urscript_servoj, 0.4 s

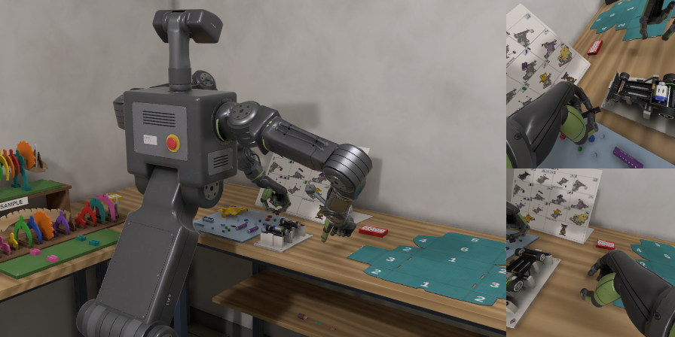R joints -49 75 2 121 -17 -12 114, 340 -309 47, 20 48 -86, 98 -13 15, 17, tips 15 24 124, 15 70 125, 7 44 74, -10 40 66, -21 39 60. L joints 102 1 -144 101 16 -23 123, 422 -65 51, -8 -10 -99, -73 68 -1, 1, tips 17 -35 106, 19 -56 108, 7 -45 63, -10 -42 56, -22 -41 51. Torso joints 457. Base. Camera -1182 -1092 664, 80 56 -23, 57 -82 0
servoj([-0.8551, 1.3166, 0.0384, 2.1135, -0.2951, -0.2075, 1.9958]) # right
rq_move(209) # right
set_thumb([0.015, 0.024, 0.124]) # right
set_index([0.015, 0.070, 0.125]) # right
set_middle([0.007, 0.044, 0.074]) # right
set_ring([-0.010, 0.040, 0.066]) # right
set_little([-0.021, 0.039, 0.060]) # right
servoj([1.7856, 0.0134, -2.5064, 1.7658, 0.2747, -0.4054, 2.1468]) # left
rq_move(253) # left
set_thumb([0.017, -0.035, 0.106]) # left
set_index([0.019, -0.056, 0.108]) # left
set_middle([0.007, -0.045, 0.063]) # left
set_ring([-0.010, -0.042, 0.056]) # left
set_little([-0.022, -0.041, 0.051]) # left
set_torso([0.457])
set_base([0.000, 0.000, 0.0000])

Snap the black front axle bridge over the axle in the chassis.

servoj([-0.8512, 1.3170, 0.0349, 2.1136, -0.2949, -0.2090, 1.9957]) # right
set_middle([0.006, 0.043, 0.073]) # right
set_little([-0.021, 0.039, 0.059]) # right
servoj([1.6761, -0.0735, -2.2797, 1.8009, 0.6369, -0.9178, 2.1470]) # left
rq_move(255) # left
set_thumb([0.018, -0.040, 0.104]) # left
set_index([0.019, -0.053, 0.106]) # left
set_ring([-0.011, -0.043, 0.056]) # left
set_little([-0.021, -0.041, 0.051]) # left
set_base([0.000, 0.000, 0.0004])
